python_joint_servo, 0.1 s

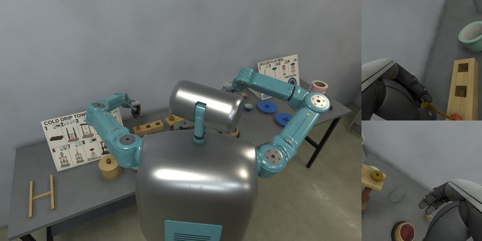R joints 115 44 -88 115 78 -78 58, 483 -140 422, 0 -2 -100, 97 25 -1, 75, tips 15 2 124, 21 91 126, 4 91 125. L joints 89 48 -108 57 107 -31 -12, 633 389 163, 0 -1 -100, -96 26 0, 8, tips 15 -32 125, 21 -57 126, 4 -54 126. Torso joints 353. Base. Camera -472 20 1104, 75 6 -65, 9 -100 2
right.servo_j([2.002, 0.773, -1.543, 2.000, 1.361, -1.366, 1.011])
right.gripper.move(0.075)
right.move_thumb(0.015, 0.002, 0.124)
right.move_index(0.021, 0.091, 0.126)
right.move_middle(0.004, 0.091, 0.125)
left.servo_j([1.550, 0.830, -1.893, 1.003, 1.868, -0.548, -0.205])
left.gripper.move(0.008)
left.move_thumb(0.015, -0.032, 0.125)
left.move_index(0.021, -0.057, 0.126)
left.move_middle(0.004, -0.054, 0.126)
torso.move(0.353)
base.move(0.000, 0.000, 0.000)

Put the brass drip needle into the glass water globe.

right.gripper.move(0.074)
right.move_index(0.021, 0.092, 0.125)
left.servo_j([1.549, 0.829, -1.892, 1.002, 1.869, -0.548, -0.206])
left.gripper.move(0.000)
left.move_thumb(0.016, -0.044, 0.122)
left.move_index(0.020, -0.048, 0.124)
left.move_middle(0.004, -0.054, 0.125)
